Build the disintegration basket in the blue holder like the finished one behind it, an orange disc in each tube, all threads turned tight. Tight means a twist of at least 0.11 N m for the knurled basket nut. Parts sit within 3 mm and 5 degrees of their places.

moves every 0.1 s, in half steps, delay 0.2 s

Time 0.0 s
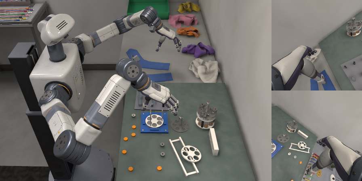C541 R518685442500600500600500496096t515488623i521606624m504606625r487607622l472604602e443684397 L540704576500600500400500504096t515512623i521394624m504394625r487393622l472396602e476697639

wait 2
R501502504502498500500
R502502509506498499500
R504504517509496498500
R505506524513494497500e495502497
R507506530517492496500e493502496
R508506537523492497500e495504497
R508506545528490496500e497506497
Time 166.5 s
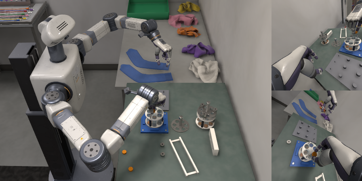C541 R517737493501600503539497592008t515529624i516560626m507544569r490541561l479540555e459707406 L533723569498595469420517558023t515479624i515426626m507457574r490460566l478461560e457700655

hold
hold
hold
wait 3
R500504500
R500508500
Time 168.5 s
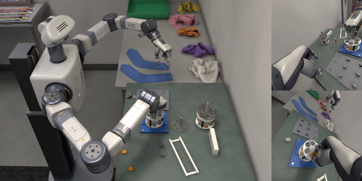C541 R517743493502600503539496592009t515528625i516561626m507544569r490541561l479540555e459709405 L533723569499595469420518558023t515479624i515426626m507457574r490460566l478461560e457700655

Rt500493500i499510500m500500502r500500502l500500502
Rt500497500i500507500m500499503
Rm500499503r500500502
Rm500500502r500500502l500500502
Rm500500502r500500502
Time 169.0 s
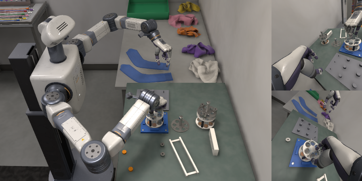C541 R517743493502600503539496592021t515522625i515571626m507543572r490541563l478540557e459709405 L533723569499595469420518558023t515479624i515426626m507457574r490460566l478461560e457700655

R500498500
R500490500r500499501
R498478500500502500500r500499501l501499501
R495464497
R487462487500504500500
R469472466500508500500
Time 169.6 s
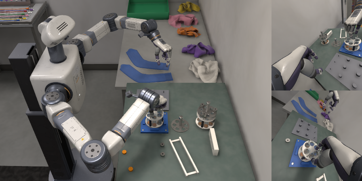C541 R517740493502600503539496592021t515522625i515572626m507543574r490540566l479539559e459708405 L533723569498595469420518558023t515479624i515426626m507457574r490460566l478461560e457700655

R447492445500514500500
R432510431500516500500
R427522426500516502500
R427528426500516502500
R429532426500516502500
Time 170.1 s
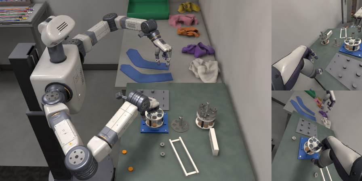C541 R504737479502600503549496587021t515522625i515572626m507543574r490540566l479539560e442706395 L533723569499595469420518558023t515479624i515426626m507457574r490460566l478461560e457700655

R427534426500516500500
R429538426500516500500
R430546431500516500500
R439554437500516502500
R453562452500516502500
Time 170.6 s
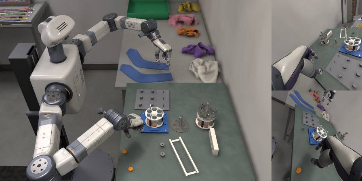C541 R488745463503600503560496580021t515522625i515572626m507543574r490540566l479539560e416705387 L533723569499595469420518558023t515479624i515426626m507457574r490460566l478461560e457700655

R471562467500512500500
R485552484500506500500
R495534493
R500516500
hold
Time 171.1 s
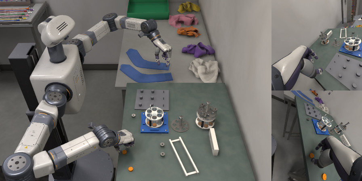C541 R479759454502600503567496574021t515522625i515572626m507543574r490540566l479539560e396701387 L533723569499595469420518558023t515479624i515426626m507457574r490460566l478461560e457700655

hold
hold
R500500500
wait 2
R500514500
R500526500
R500528498
R502520498
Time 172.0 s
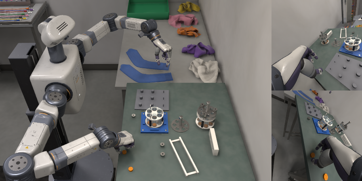C541 R479761454502600503567497574021t515522625i515572626m507543574r490540566l479539560e397701387 L533723569499595469420518558023t515479624i515426626m507457574r490460566l478461560e457700655

hold
hold
R500504500
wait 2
Rt500506500i500494500
hold
Ri500493500
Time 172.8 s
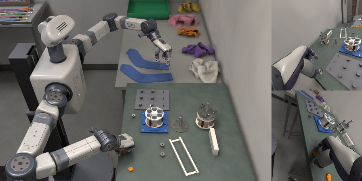C541 R479765454502600502567497574021t515522625i515572626m507543574r490540566l479539560e398702387 L533723569499595469420518558023t515479624i515426626m507457574r490460566l478461560e457700655

Rt500506500i500493500
Rt500506500i500493500
Rt500506500i500493500
Rt500507499i501493499
Rt501505499i501496499
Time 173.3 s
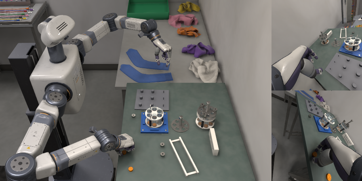C541 R479765454502600502567497574011t515526625i515562626m507543574r490540566l479539560e398702387 L533723569499595469420518558023t515479624i515426626m507457574r490460566l478461560e457700655

Rt501507498i501494498m500500498r500500498l500501498
Rm500500497r500500497l500500497
Rm500500497
Rm500500497r500500497l500500498
hold
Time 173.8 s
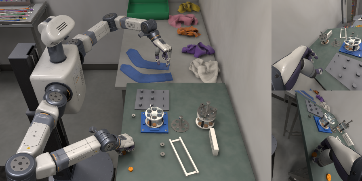C541 R479765454502600502567497574009t515527625i516559626m507543572r490540563l479539557e398702387 L533723569499595469420518558023t515479624i515426626m507457574r490460566l478461560e457700655

hold
R502486502500504500500
R503468505500510500500m500500499r500501499l501501499
R515448514500520498500
R527440525500528498500
R542442540500534500500
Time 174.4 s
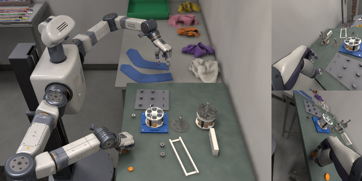C541 R480761454502600502570497571009t515528625i516559626m507543569r490541561l479540555e397702387 L533723569498595469420517558023t515479624i515426626m507457574r490460566l478461560e457700655

R552448549500536500500
R559456555500538500500e614520504
R563458557500540500500e626510513
R563464557500540500500e630508524
R562466559500540498500
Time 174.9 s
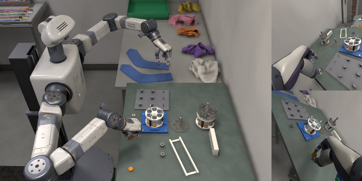C541 R491748465503600501588497548009t515528625i516559626m507543569r490541561l479540555e414706387 L533723569499595469420517558023t515479624i515426626m507457574r490460566l478461560e457700655

R564468560500540498500
R564470560500540500500
R564470562500540500500
R564472562500540500500
R564474562500540500500e604480581
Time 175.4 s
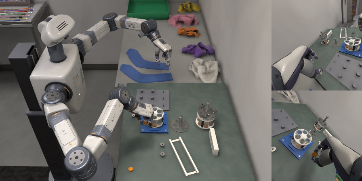C541 R507740479503600500599497515009t515528625i516559626m507543569r490541561l479540555e446707397 L533723569498595469420517558023t515479624i515426626m507457574r490460566l478461560e457700655

R562482559500538500500
R556498552500534498500
R544514541500528498500
R526524522500518500500
R510526509500510500500
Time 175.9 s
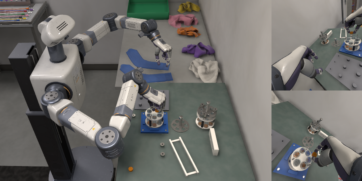C541 R522736494503600500599497484009t515528625i516559626m507543569r490541561l479540555e471704417 L533723569498595469420517558023t515479624i515426626m507457574r490460566l478461560e457700655

R500518500
hold
hold
R500500500
hold
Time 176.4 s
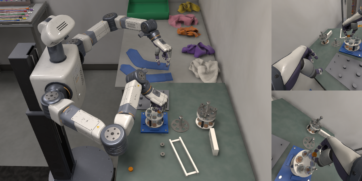C541 R524740496503600499597497477009t515528625i516559626m507543569r490541561l479540555e475706422 L533723569499595469420518558023t515479624i515426626m507457574r490460566l478461560e457700655

hold
hold
R500502500
R502506500
R502512498
R500512498
R500512500
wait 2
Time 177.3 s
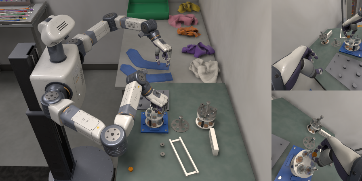C541 R524742495504600499597496477009t515528625i516559626m507543569r490541561l479540555e475707422 L533723569499595469420518558023t515479624i515426626m507457574r490460566l478461560e457700655

R500500500
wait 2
Rt500503499i500497499
Rt499500500i500499500
Rt500498500i500502500
Rt500496500i499504500
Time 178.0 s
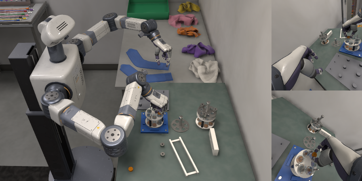C541 R524743495503600499597496477009t515527625i516559626m507543569r490541561l479540555e475707422 L533723569499595469420518558023t515479624i515426626m507457574r490460566l478461560e457700655

Rt500490499i499514499m500500501r500500501l500500501
Rt500493499i499512499m500500502r500500502l500499502
Rt500499500i500508500m500499503l500499503
Ri500501500m500499503r500500502
R500496500m499500502r500500502l500500502
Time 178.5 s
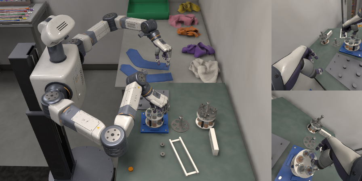C541 R524743495503600499597496477024t514519624i515572625m507543571r490541562l479540557e475707422 L533723569499595469420518558023t515479624i515426626m507457574r490460566l478461560e457700655

R500486500m499501502
R498472498r500500502l500500501
R494460490
R482460469500498500500r500499501
R466474441500494500500m500500501r500499501e454486442
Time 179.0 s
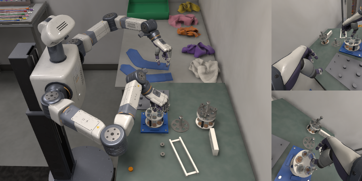C541 R524739495503600499597497477021t515522625i515572625m506543573r490541565l478539559e475706422 L533723569499595469420518558023t515479624i515426626m507457574r490460566l478461560e457700655

R452494415500492500500e427494418
R445512401500492500500e404504408
R442522396500492500500e388512409
R443524399500492502500e381510419
R441524398500494502500e366506424
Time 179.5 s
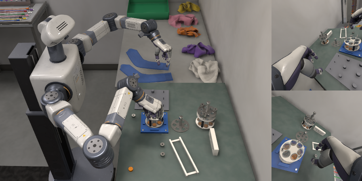C541 R513737475504600500598496483021t515522625i515572625m506543574r490540566l478539559e456705403 L533723569499595469420518558023t515479624i515426626m507457574r490460566l478461560e457700655

R441524400500494500500
R441524398500492500500
R441528398500492500500
R445532401500492500500
R444540403500492500500
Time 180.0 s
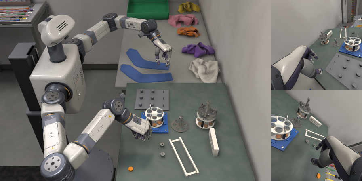C541 R500742453504600500599496489021t515522625i515572625m506543574r490540566l478539559e428705390 L533723569499595469420518558023t515479624i515426626m507457574r490460566l478461560e457700655

R452550415500494502500
R461562429500494502500
R476562453
R489552477
R497532495500498500500
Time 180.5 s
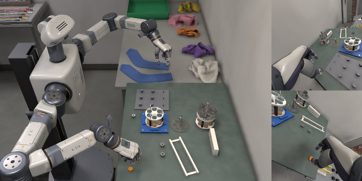C541 R488754432503600500600497495021t515522625i515572625m506543574r490540566l478539559e394700388 L532723569499595469420518558023t515479624i515426626m507457574r490460566l478461560e457700655

R500514500
hold
hold
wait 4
R500514500
R500526500
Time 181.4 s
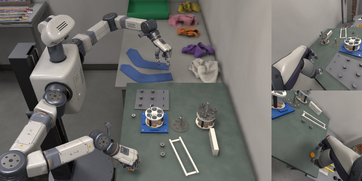C541 R487760430503600500600497496021t515522625i515572625m506543574r490540566l478539559e391699388 L533723569499595469420518558023t515479624i515426626m507457574r490460566l478461560e457700655

R500528500
R500520502
R500512502
hold
Rt501500500
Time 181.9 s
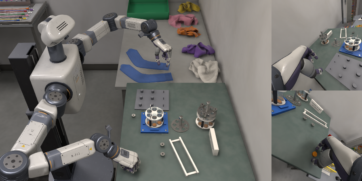C541 R487765430503600500600497496021t515522625i515572625m506543574r490540566l478539559e392699388 L533723569499595469420518558023t515479624i515426626m507457574r490460566l478461560e457700655

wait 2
Rt501505500i500495500
hold
Rt501505500i500494500
Rt500505500i500494500
Rt500505500i500494500
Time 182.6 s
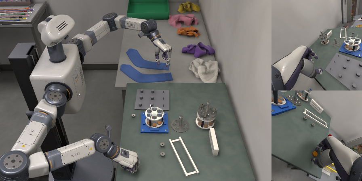C541 R487765430503600500600497496016t515525625i515568626m506543574r490540566l478539559e392700388 L533723569499595469420518558023t515479624i515426626m507457574r490460566l478461560e457700655

Rt500506500i500494500
Rt501506500i501494500
Rt501506500i501494500
Rt501504499i501496499
R500504498t501506498i501495498m500500498r500501498l500500499
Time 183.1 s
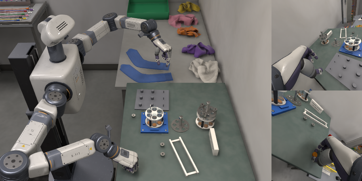C541 R487765431503600500600497496009t515529625i516561626m506543574r490540566l478539559e392700388 L533723569499595469420518558023t515479624i515426626m507457574r490460566l478461560e457700655

Rm500500497r500500497l500500497
Rm500500497
Rm500500497r500500497
hold
Ri500496499m500500497l501501499
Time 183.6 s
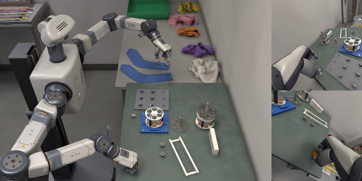C541 R487765430503600500600497496008t515529625i516560626m506543571r491540563l478539556e392699388 L533723569499595469420518558023t515479624i515426626m507457574r490460566l478461560e457700655

R502500498
R502484500e498506502
R505464507500502498500e494508499
R508444527500504498500
R515434551500506500500r499501499
R526438574498506500500
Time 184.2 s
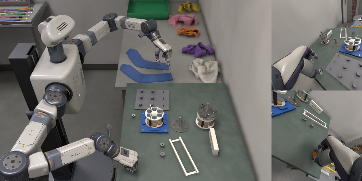C541 R487762431503600500600497495008t515529625i516561626m506544568r491540561l479540555e391700388 L533723569498595469420517558023t515479624i515426626m507457574r490460566l478461560e457700655

R533448590500506500500
R535458596500506500500
R533464600500506500500
R534468602500508500500
R534470602500508500500e657504548
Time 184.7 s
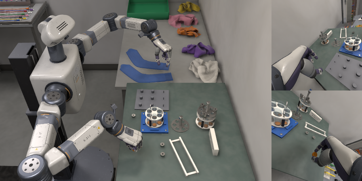C541 R494747451504600500599496490008t515529625i516561626m506544568r490541561l479540555e420706388 L533723569498595469420517558023t515479624i515426626m507457574r490460566l478461560e457700655

R536470603500508500500
R536470605500506500500
R534472604500506500500
R534472602500506500500
R534474602500506500500e605476596 Le500502500
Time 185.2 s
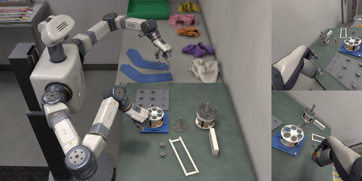C541 R503739477504600499599496483008t515529625i516561626m506544568r490541561l479540555e457706403 L533723569498595469420517558023t515479624i515426626m507457574r490460566l478461560e457700655

R534480602500506500500e588454598
R529498589500506500500e567464583
R523514569500504500500e548488568
R514526538e524504536
R505528513e509512514 Le498496502
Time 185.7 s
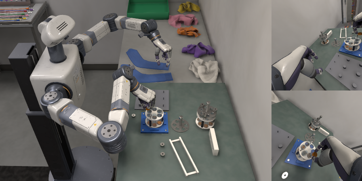C541 R510735499503600499598496479008t515529625i516561626m506544568r490541561l479540555e475699422 L533723569498595469420517558023t515479624i515426626m507457574r490460566l478461560e458701655

R500518500
hold
hold
R500502500500502500500
hold
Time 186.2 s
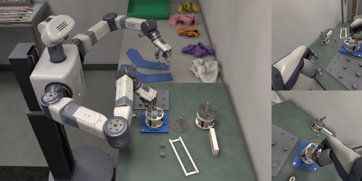C541 R512740504503600499597496478008t515529625i516561626m506544568r490541561l479540555e478701427 L533723569499595469420518558023t515479624i515426626m507457574r490460566l478461560e457700655

R500500500
hold
hold
R500502502
R500508502
R498512502
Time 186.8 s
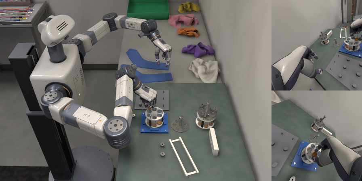C541 R512740504503600499597496477008t515529625i516561626m506544568r490541561l479540555e478701427 L533723569499595469420518558023t515479624i515426626m507457574r490460566l478461560e457700655

R498512502
R500510502
R500508500
hold
hold
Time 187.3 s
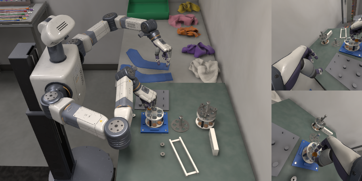C541 R511742504503600499597496477008t515529625i516561626m506544568r490541561l479540555e478702427 L533723569499595469420518558023t515479624i515426626m507457574r490460566l478461560e457700655

hold
hold
Rt500503499i501497499
Rt500501500i500499500
Rt500498500i500502500
Rt500496500i499504500
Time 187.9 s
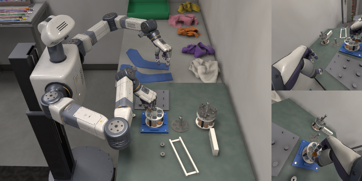C541 R511743504503600499597496477008t515529624i516561626m506544568r490541561l479540555e478703427 L533723569499595469420518558023t515479624i515426626m507457574r490460566l478461560e457700655

Rt500491500i499511500m500500501r500500501l500500501
Rt500493500i499510500m500500502r500500502l500500502
Rt500498500i500506500m500500505r500499503
Rr500499503l500500502
Rm500500502r500500502
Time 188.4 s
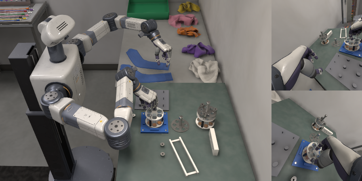C541 R511743504503600499597496477022t515521625i515571626m506543570r490541562l478540557e478703427 L533723569499595469420518558023t515479624i515426626m507457574r490460566l478461560e457700655

Rm500500502r500500502
R500496500l500499501
R500486500
R504474501500498500500
R509462498l501499501
R528460494500494500500
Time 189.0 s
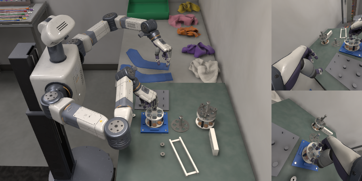C541 R511742504503600499597496477020t515522625i515572626m506543574r490540566l478540559e478702427 L533723569499595469420518558023t515479624i515426626m507457574r490460566l478461560e457700655

R558468487500492502500
R587486479502490502500e491496486
R603500472502488502500e491502486
R607514471502486502500e495506493
R609522474500486502500
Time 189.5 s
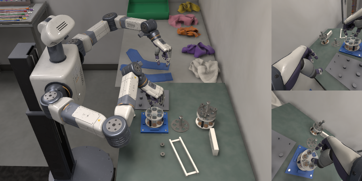C541 R522734502502600499598498482020t515522625i515572626m506543574r490540566l479539560e477699426 L533723569499595469420518558023t515479624i515426626m507457574r490460566l478461560e457700655

R602532476500486500500
R586544481500488500500
R561550485500490500500
R530544493
R509532498
